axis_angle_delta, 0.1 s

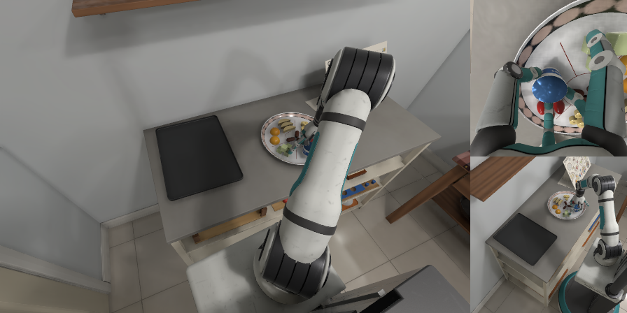R 438 -421 886, 0 0 -100, 88 -48 0, 51, tips 0 -33 147, 90 -29 145, 20 28 147, -19 27 146, -96 -31 142. Base. Camera 10 152 1640, 55 -26 -79, -43 -90 0

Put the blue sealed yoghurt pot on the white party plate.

position: 0.0 0.0 -0.1; rotation: -0.85 -0.28 -0.44 0.1; gripper: 3.6; thumb: 0.0 1.1 -0.4; index: 0.0 0.0 0.0; middle: -0.6 -1.0 -0.4; ring: 0.5 -0.8 -0.3; little: 0.0 0.0 0.0
base: 0.0 0.0 0.0
